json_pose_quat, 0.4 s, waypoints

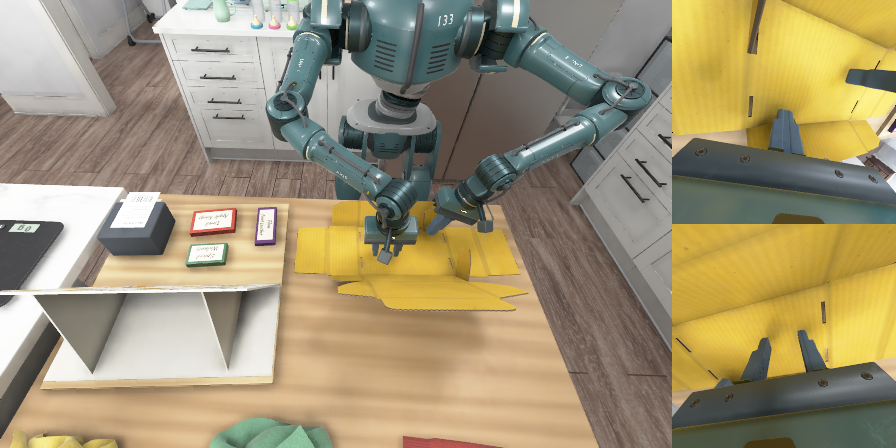R 507 -31 29, -13 4 -99, 4 -100 -4, 39. L 433 88 33, 2 -40 -92, 4 -92 40, 0. Base. Camera 954 -128 660, -64 -4 -77, -7 100 2
{"right": {"position": [0.507, -0.031, 0.029], "rotation": [0.021, -0.997, -0.022, 0.066], "gripper": 0.039}, "left": {"position": [0.433, 0.088, 0.033], "rotation": [0.203, 0.979, 0.022, 0.007], "gripper": 0.000}, "base": [0.000, 0.000, 0.000]}

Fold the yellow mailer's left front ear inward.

{"right": {"position": [0.528, -0.099, 0.057], "rotation": [0.117, -0.990, -0.008, -0.081], "gripper": 0.000}, "left": {"position": [0.469, 0.091, 0.046], "rotation": [0.166, 0.986, 0.022, 0.008], "gripper": 0.018}}
